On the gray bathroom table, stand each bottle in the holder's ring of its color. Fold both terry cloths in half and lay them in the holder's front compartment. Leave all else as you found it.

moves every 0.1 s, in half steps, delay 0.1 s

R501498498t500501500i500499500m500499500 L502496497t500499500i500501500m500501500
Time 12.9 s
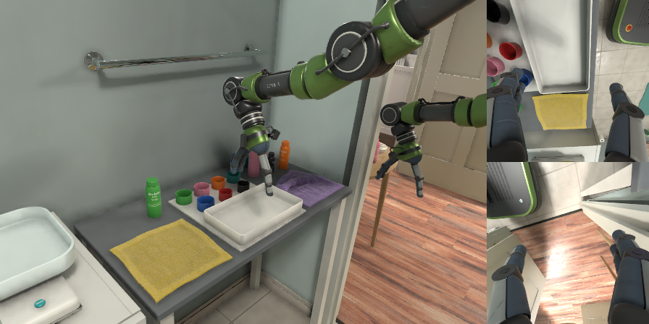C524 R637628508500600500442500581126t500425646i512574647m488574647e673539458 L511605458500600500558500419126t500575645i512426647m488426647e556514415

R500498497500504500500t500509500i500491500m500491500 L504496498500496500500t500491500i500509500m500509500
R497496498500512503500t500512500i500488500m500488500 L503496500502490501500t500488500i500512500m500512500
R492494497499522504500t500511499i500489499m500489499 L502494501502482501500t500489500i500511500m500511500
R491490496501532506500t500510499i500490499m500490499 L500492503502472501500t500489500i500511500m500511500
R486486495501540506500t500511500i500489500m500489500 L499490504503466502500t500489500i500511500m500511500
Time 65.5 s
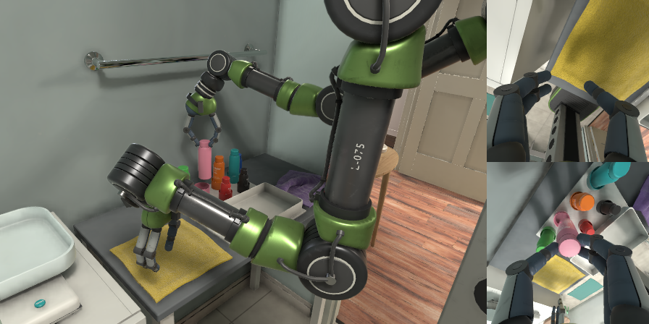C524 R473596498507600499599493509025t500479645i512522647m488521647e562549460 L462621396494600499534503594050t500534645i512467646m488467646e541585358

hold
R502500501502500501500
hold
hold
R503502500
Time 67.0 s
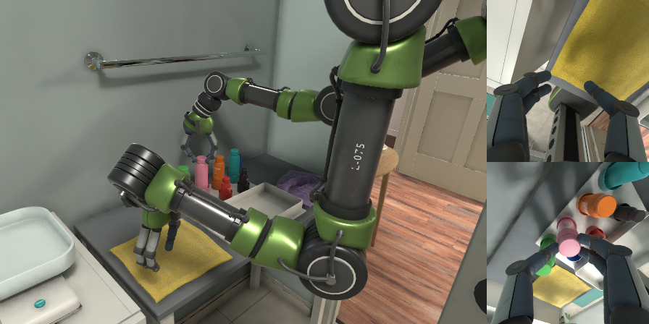C524 R471610498506600501599494508025t500479645i512522647m488521647e562550459 L463621396494600499534503594050t500534645i512467646m488467646e541585358

hold
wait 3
R504498501
hold
R506496499
hold
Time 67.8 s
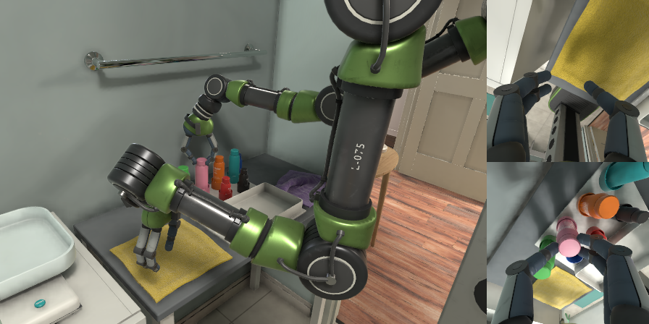C524 R471611498506600501599494508025t500479645i512522647m488521647e562550459 L463621396494600499534503594050t500534645i512467646m488467646e541585358

hold
R503498500
hold
Rt500504499i500496499m500496499
Rt500501500i500499500m500499500
Rt500498500i500502500m500502500
Rt500497500i500503500m500503500
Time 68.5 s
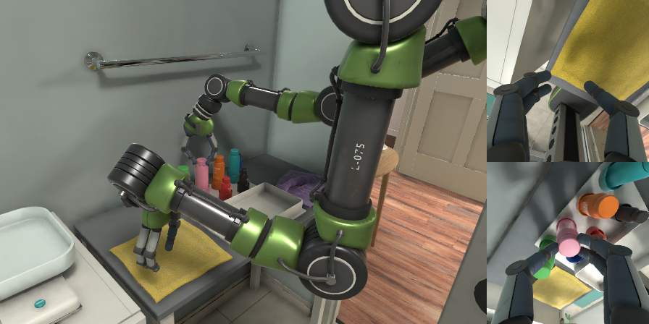C524 R471611498506600501599494508026t500479646i512522647m488521647e562550459 L463621396494600499534503594050t500534645i512467646m488467646e541585358

Rt500496500i500504500m500504500
Rt500492500i500508500m500507500
Rt500485500i500515500m500515500
Rt500486500i500512500
hold
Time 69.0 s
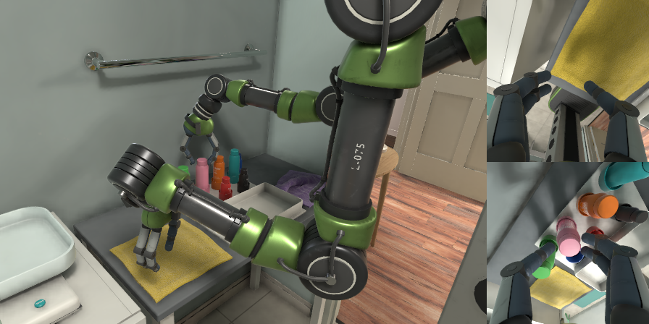C524 R471611498506600501599494508044t500469646i512531647m488530647e562550459 L463621396494600499534503594050t500534645i512467646m488467646e541585358

hold
hold
hold
R503490500
R504476501
R507462507500502500500
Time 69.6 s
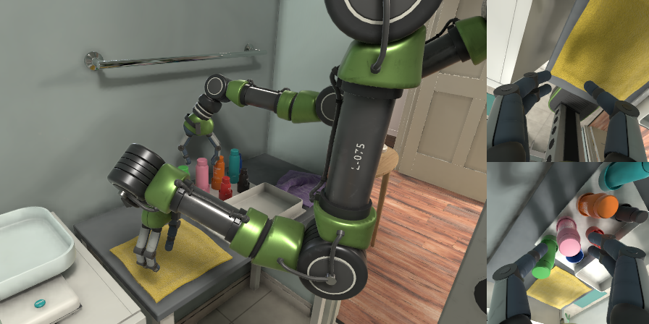C524 R471611498506600501599494508061t500460646i512538647m488538647e562550459 L463621396494600499534503594050t500534645i512467646m488467646e541585358

R516454519503504500500
R527462541507506500500
R544480569509508501500
R559496589512510501500
R569500603513510499500
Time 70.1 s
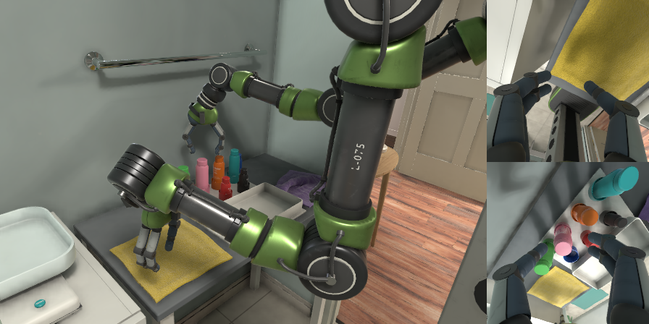C524 R476603507506600505600494504061t500460646i512538647m488539647e567552462 L463621396494600499534503594050t500534645i512467646m488467646e541585358

R569496606514510500500
R571494607514510500500
R567504606514510500500
R559522606516510499500
R551544598516510499500
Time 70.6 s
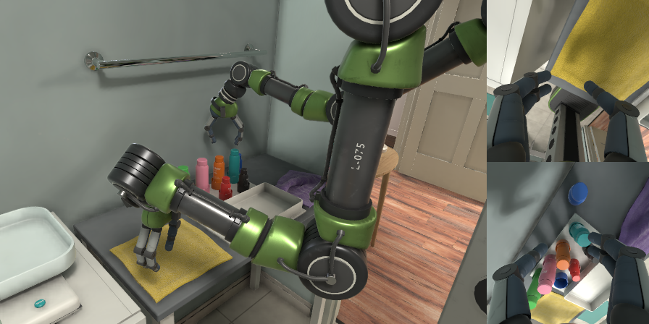C524 R490603528506599514600494497061t500460646i512538647m488539647e573555467 L463621396494600499534503594050t500534645i512467646m488467646e541585358

R539560587514508500500
R528562567512506501500
R517550542509504501500
R510532520
R504514505
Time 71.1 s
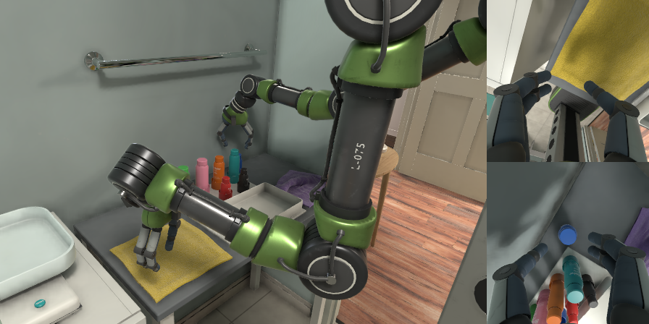C524 R498615546508597522599494490061t500460646i512538647m488539647e575552473 L463621396494600499534503594050t500534645i512467646m488467646e541585358

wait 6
R501498498
hold
hold
hold
R503510500t500505500i500495500m500495500
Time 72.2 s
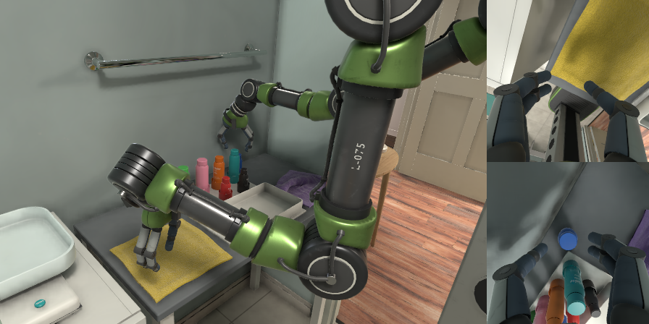C524 R498617547507597523599495490061t500460646i512538647m488539647e575552474 L463621396494600499534503594050t500534645i512467646m488467646e541585358

R504522498
R504534498t500505500i500495500m500495500
R501538498t500505500i500495500m500495500
R501534498t500505500i500495500m500495500
R501524498t500505500i500495500m500495500
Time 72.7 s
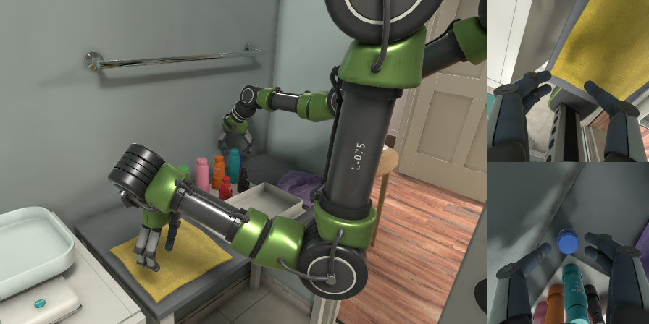C524 R498623547508597523599495490049t500466646i512532647m488532647e574551474 L463621396494600499534503594050t500534645i512467646m488467646e541585358

R504512498t500505500i500494500m500494500
Rt500505500i500494500m500494500
Rt500505500i500494500m500494500
R503498500t500506500i500494500m500494500
Rt500505500i500494500m500494500
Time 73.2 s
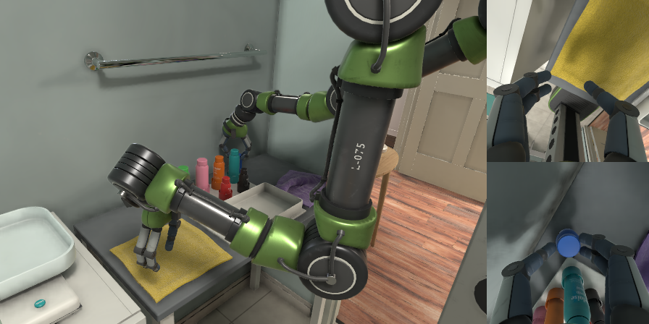C524 R498626547507597523599495490031t500475646i512523647m488523647e574550475 L463621396494600499534503594050t500534645i512467646m488467646e541585358

Rt500503500i500499500m500494500
Rt500502499i500498499m500498499
R501496498t500506498i500495498m500497498
R502482497t500509497i500493498m500495498
R499464494502500501500t500507498i500494499
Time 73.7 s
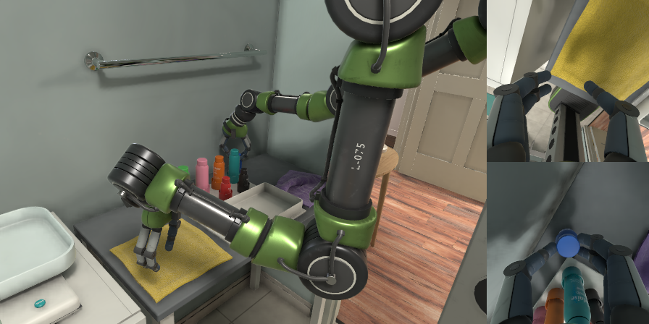C524 R498626547508597523599495490028t500476646i512522647m488521647e573549475 L463621396494600499534503594050t500534645i512467646m488467646e541585358

R490438483505498506500
R479420468510496510500i500494498
R467410450515492513500t500507498i500493498
R459408437518488516500t500508498m500494499
R455412426517486517500t500509497i500492498m500493498
